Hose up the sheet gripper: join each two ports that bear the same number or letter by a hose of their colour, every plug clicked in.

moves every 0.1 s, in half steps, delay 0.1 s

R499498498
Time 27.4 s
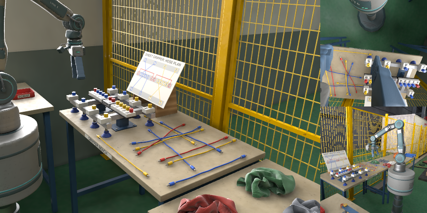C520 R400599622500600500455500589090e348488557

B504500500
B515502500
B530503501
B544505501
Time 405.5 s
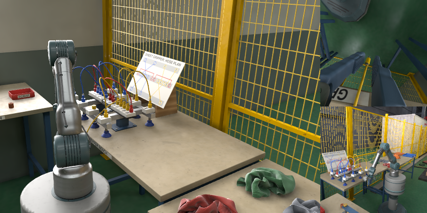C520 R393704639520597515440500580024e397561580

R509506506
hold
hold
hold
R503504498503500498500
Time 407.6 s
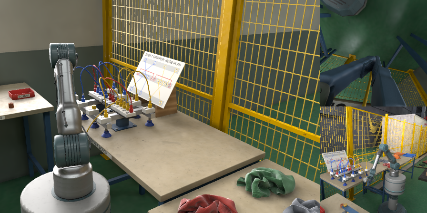C520 R396710639522595521440497580000e397564584

hold
hold
hold
hold
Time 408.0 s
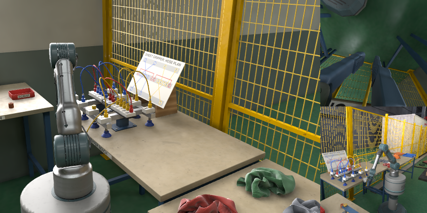C520 R396710639522595520440497580024e397564584

hold
hold
hold
R479494485500500497500
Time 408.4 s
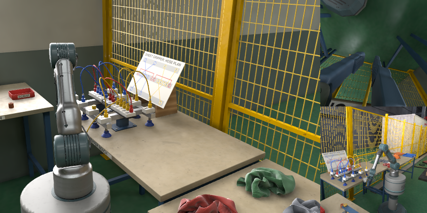C520 R396710639522595520440497580024e397564584

R457486472503504490500
R440458472511512467500
R442430480520524446500
R458416496530530432500
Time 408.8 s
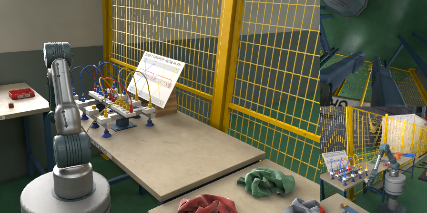C520 R390707635532592522442500582024e390563580

R484422504537530432500
R503438508534522441500
R510456507527514456500
R511474505516508474500
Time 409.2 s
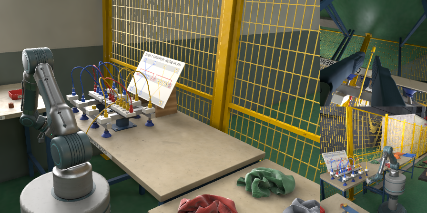C520 R385693636568567529458502591024e372570578

hold
hold
hold
hold
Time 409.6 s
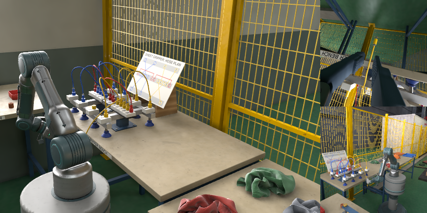C520 R386689636578553532463500593024e368573579

hold
hold
R502500499
hold
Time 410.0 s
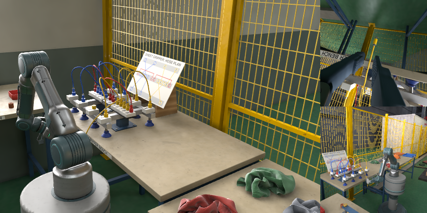C520 R386689636579553532463500593024e368574579

hold
R503498498
hold
R502498499
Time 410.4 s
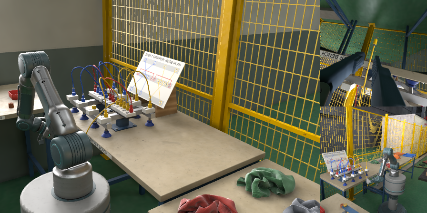C520 R386689636579553532463500593024e368574579

R503502498490496507500
R507512493475488520500
R511520487461478538500
R510528483451470552500
